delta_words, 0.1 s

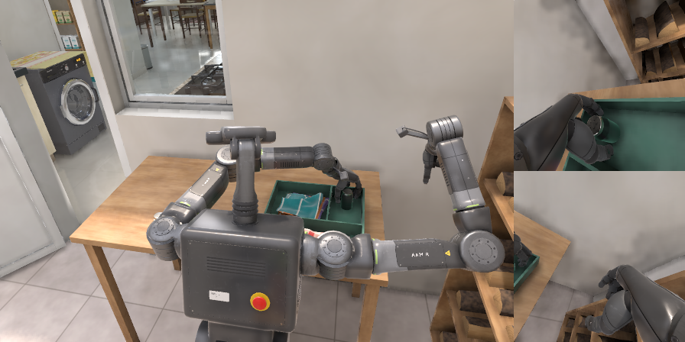R 488 622 923, 0 100 0, 45 0 89, 39, tips 15 9 124, 15 84 126, 6 43 74, -10 41 66, -22 39 59. L 282 796 1050, 0 100 0, -92 0 -39, 56, tips 14 -10 125, 24 -81 126, 7 -81 126, -10 -42 59, -22 -41 53. Base. Camera 1605, -3 53 85, 100 6 0

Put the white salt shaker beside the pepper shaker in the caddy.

R right 0 tipaway 0 close 1t500501500i500500500m500500500r500500500l501500500 L right 0 open 1t501499500i500499500m500497500r500501504l501501504 B500500500
